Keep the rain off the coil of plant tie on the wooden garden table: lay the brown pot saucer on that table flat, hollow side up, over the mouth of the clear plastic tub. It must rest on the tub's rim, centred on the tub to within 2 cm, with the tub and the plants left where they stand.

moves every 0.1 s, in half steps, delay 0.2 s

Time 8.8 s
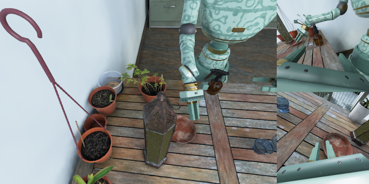C552 R555660329508559420418459461020e562619445 L639652373404514524528543586110e713611421

R494520500
R494510500
hold
hold
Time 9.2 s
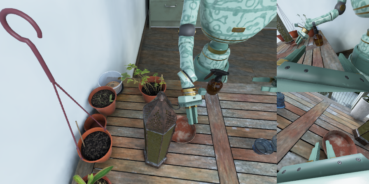C552 R554666328508559420418459461020e560619442 L639652373404514524528543586110e713611421

R502498501500500500493
hold
R499500502500500500495
hold
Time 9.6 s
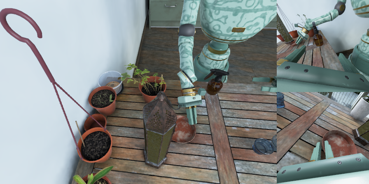C552 R554665328508559420418459461013e560619442 L639652373404514524528543586110e713611421

R500500500500500500497
hold
R500498500
R502490501
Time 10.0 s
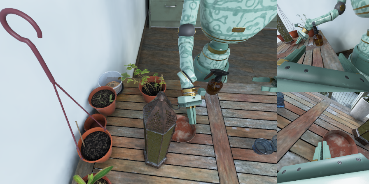C552 R554666328508559420418459461004e560619442 L639652373404514524528543586110e713611421

R504478502498500499497
R507466503
R508462506
R505476504500500500504
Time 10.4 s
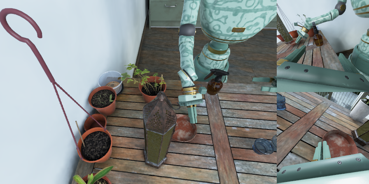C552 R554662328508558419417459462004e561619443 L639652373404514524528543586110e713611421

hold
hold
R500498500
hold
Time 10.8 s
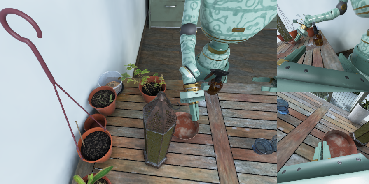C552 R555658328508558419417459462004e563619444 L639652373404514524528543586110e713611421

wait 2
R503478503
R508454508499498502500e507504509
R508432512499496502500e504504512
R507412516497494503500e501502513
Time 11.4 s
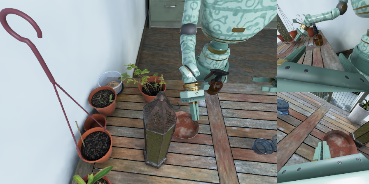C552 R556656329508558419417459462004e563619444 L639652373404514524528543586110e713611421

R499400519494492504500e494500510
R492394520491490505500e482500506
R483394521491488505500e469500502
R475398524491486505500e457498500
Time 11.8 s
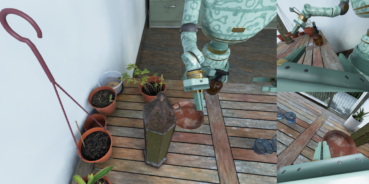C552 R557638332510557418420456459004e563620447 L639652373404514524528543586110e713611421

R468400530491486507500e448496500
R460404535491488507500e443494502
R451412540490492504500e438490509
R444418546490494504500e435488516
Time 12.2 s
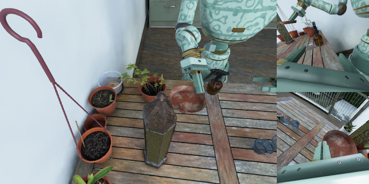C552 R552616338516552416426449455004e555619448 L639652373404514524528543586110e713611421

R437428554492498503500
R432438561494502504500
R428448565495506502500
R426458569498510499500
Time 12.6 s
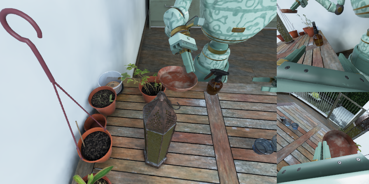C552 R540598348517547413430444456004e541617452 L639652373404514524528543586110e713611421

R423466572498512499500e465484555
R420474573499516497500e476486557
R418484574502520496500e483488558
R416490573502522494500e490488556
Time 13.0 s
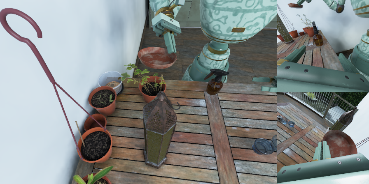C552 R524588363511545411428442462004e531614463 L639652373404514524528543586110e713611421

R414500573505524493500e497490555
R412510572508528492500e505492550
R414526568508532490500e513496542
R418542562509534489500e521502533
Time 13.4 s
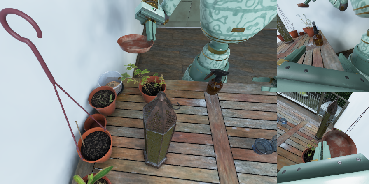C552 R506586379499546411420446473004e529611475 L639652373404514524528543586110e713611421

R429564553512534487500e535512519
R439582542512530487500e547518506
R456598529508526490500e558524496
R467604521507520494500e564524487
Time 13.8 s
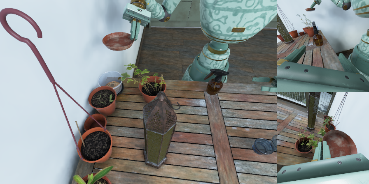C552 R489595393483553417412454489004e534612482 L639652373404514524528543586110e713611421

R479608513506514496500e563522483
R488606508506510496500e557518482
R493594506503508497500e547512485
R497580503e538508487
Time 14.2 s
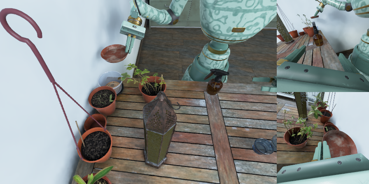C552 R481617397474558423408460501004e547617480 L639652373404514524528543586110e713611421

R499560502
R499542502
R499520502
hold
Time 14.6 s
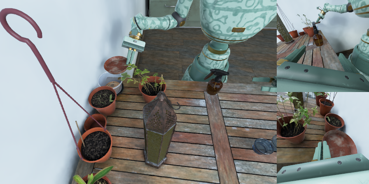C552 R480635398472560425408461503004e555619478 L639652373404514524528543586110e713611421

hold
hold
R500500500
R493502491
R481508477501502498500
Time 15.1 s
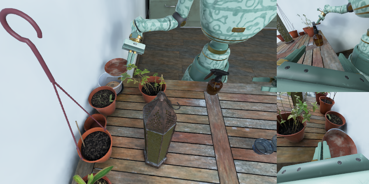C552 R480638398472560425408461503004e556619477 L639652373404514524528543586110e713611421

R471514464
R464518455501500498500
R466518456
R474516468
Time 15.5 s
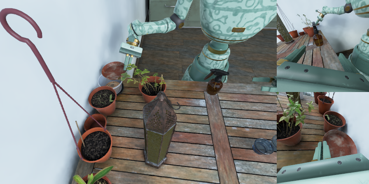C552 R475640392472560425407462504004e552619473 L639652373404514524528543586110e713611421

R484510481
hold
hold
hold
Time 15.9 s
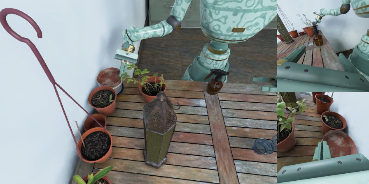C552 R470643386473561425407463504004e546619466 L639652373404514524528543586110e713611421

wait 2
R498504499
R497508497
R497508497499498502500
R497508497
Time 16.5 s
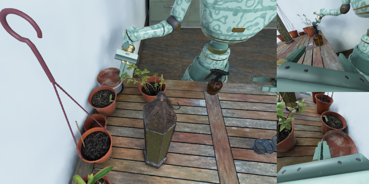C552 R470644386473561425407463504004e546619466 L639652373404514524528543586110e713611421

R498510499500500500500
R500510500
R500512500
R500500500
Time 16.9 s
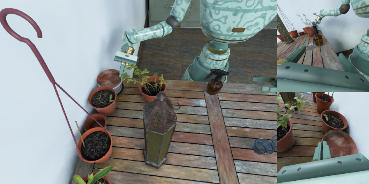C552 R469646385473560425408462503004e545619465 L639652373404514524528543586110e713611421

hold
hold
hold
hold
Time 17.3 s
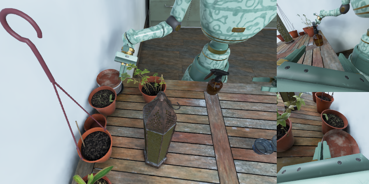C552 R469647385473560425407462503004e545619465 L639652373404514524528543586110e713611421

hold
R499498502500500500510
R499498502500500500507
hold
R504490500
R510474502500500500520
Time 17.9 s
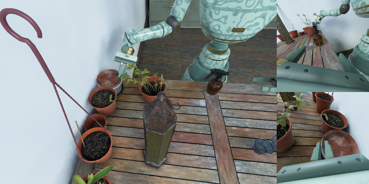C552 R469646385473560425407462503011e545619465 L639652373404514524528543586110e713611421

R514456512
R519444527500500500522
R520440541
R519440549498500499513
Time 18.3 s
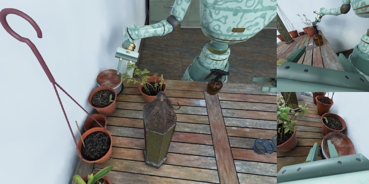C552 R472639387473560425408462503045e546619467 L639652373404514524528543586110e713611421

R517448548
R516456541500498500507
R512466533
R510474523
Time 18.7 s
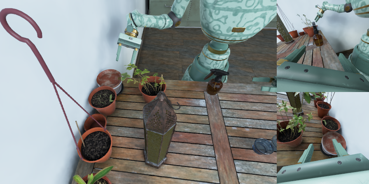C552 R476627397472560425408462504070e547618476 L639652373404514524528543586110e713611421

R505484515
hold
hold
hold
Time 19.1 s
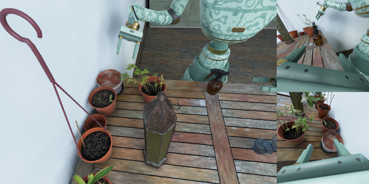C552 R478622402473560425408462503070e547616482 L639652373404514524528543586110e713611421

hold
hold
hold
hold
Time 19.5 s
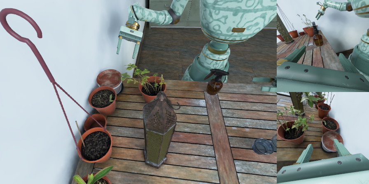C552 R478623402473560425408462503070e547616482 L639652373404514524528543586110e713611421

hold
hold
hold
hold
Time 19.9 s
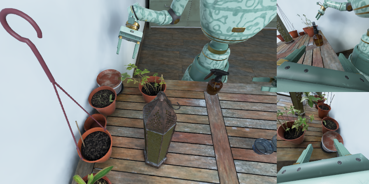C552 R478623402473560425408462503070e547616482 L639652373404514524528543586110e713611421

done
